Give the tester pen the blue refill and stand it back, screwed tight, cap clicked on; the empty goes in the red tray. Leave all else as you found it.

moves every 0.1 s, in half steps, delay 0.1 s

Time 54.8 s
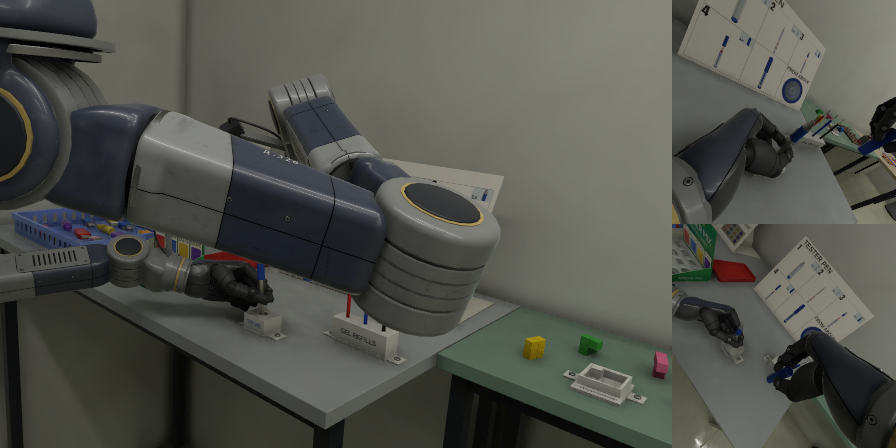C513 R496557447499600506529494596006t515535624i524556625m506558626r490543556l478542551e516529351 L477585472580526446443500418000t517459622i517450624m506455563r490457556l478458551e354584439

R537572456500510504500
R519588475
R504594494
R496580500
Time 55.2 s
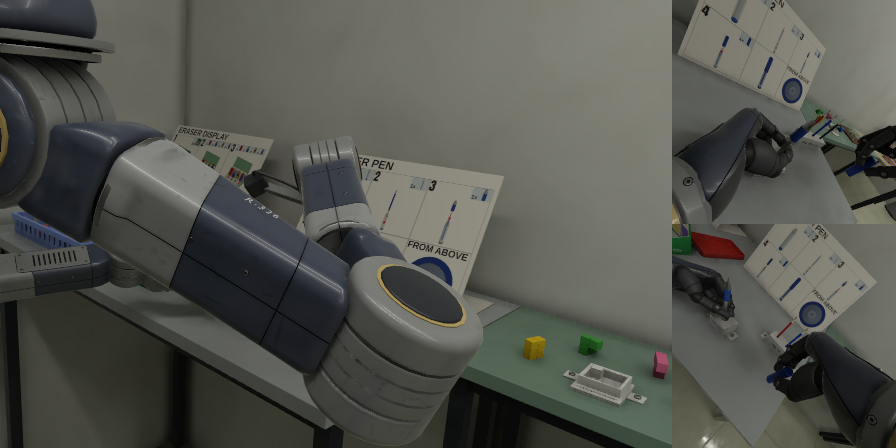C513 R504577439496600507535495593006t515535624i524556625m506558626r490543556l478542551e509543335 L477585472580526446443500418000t517459622i517450624m506455563r490457556l478458551e354584439

R494556500e483526491
R494528500e494510496
R494508502e498502500
hold
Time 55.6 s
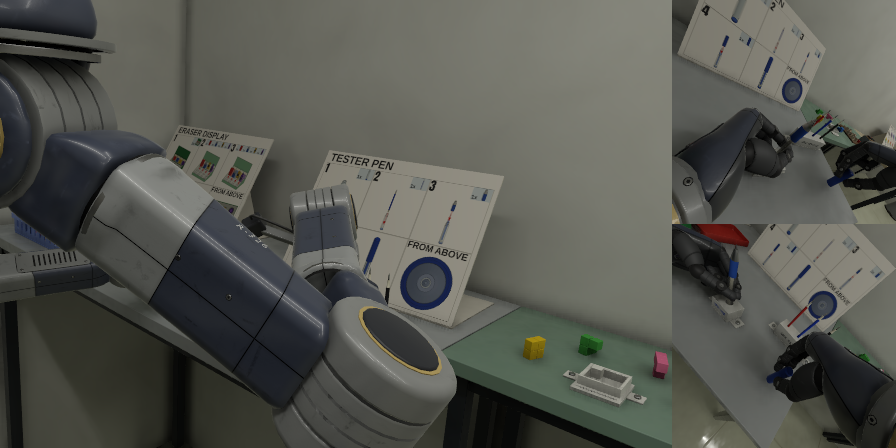C513 R504585438496600507535495593006t515535624i524556625m506558626r490543556l478542551e507547334 L477585472580526446443500418000t517459622i517450624m506455563r490457556l478458551e354584439

hold
hold
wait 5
R496504500496500492500
R496510502493502486500
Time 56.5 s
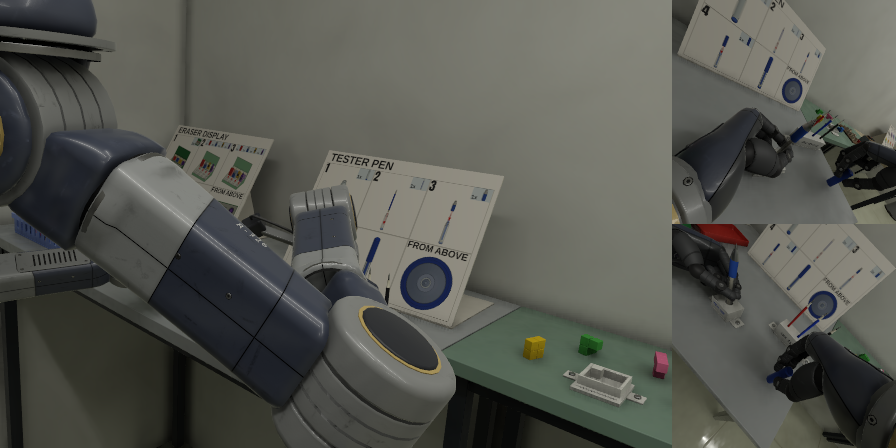C513 R504586438499600506535495593006t515535624i524556625m506558626r490543556l478542551e507547334 L477585472580526446443500418000t517459622i517450624m506455563r490457556l478458551e354584439

R494510502
R494508502
R496504500500500498500
Rt500510497i499495498m500494497
